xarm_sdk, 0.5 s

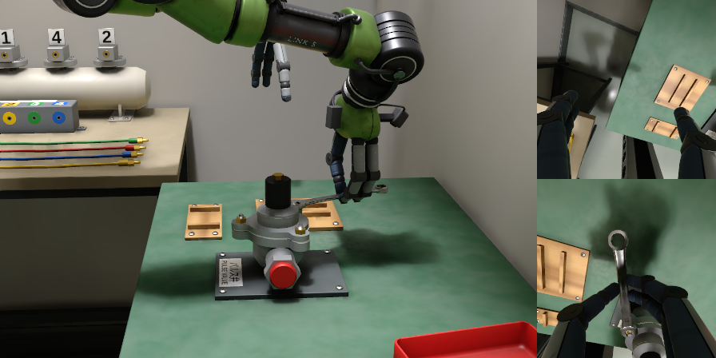R 548 -18 97, -6 -2 -100, 38 -92 0, 7, tips 0 -16 145, 12 8 144, -12 8 145. L 459 325 192, 0 -1 -100, 26 -97 1, 126, tips 0 75 145, 12 -73 147, -12 -74 147. Base. Camera 366 -1021 457, 6 95 -32, 100 -6 0
right.set_servo_cartesian([548.4, -18.4, 97.3, -179.9, 3.9, 22.4])
right.set_gripper_position(47)
right.move_thumb(0.0, -16.4, 145.5)
right.move_index(11.5, 7.9, 144.4)
right.move_middle(-11.5, 7.6, 144.8)
left.set_servo_cartesian([458.9, 324.7, 192.0, 179.7, 0.2, 15.2])
left.set_gripper_position(850)
left.move_thumb(0.0, 75.5, 145.4)
left.move_index(11.5, -73.4, 146.9)
left.move_middle(-11.5, -73.6, 147.0)
base.move(0.0, 0.0, 0.0)

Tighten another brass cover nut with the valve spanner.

right.set_servo_cartesian([548.9, -27.6, 95.1, -179.9, 4.0, 18.0])
right.set_gripper_position(0)
right.move_thumb(0.0, 7.4, 134.8)
right.move_index(11.5, -9.9, 134.6)
right.move_middle(-11.5, -12.3, 133.2)
left.set_servo_cartesian([458.8, 324.7, 192.0, 179.7, 0.2, 15.2])
left.move_thumb(0.0, 75.4, 145.4)
left.move_index(11.5, -73.8, 146.8)
left.move_middle(-11.5, -73.4, 147.2)
base.move(-0.1, 0.2, 0.0)
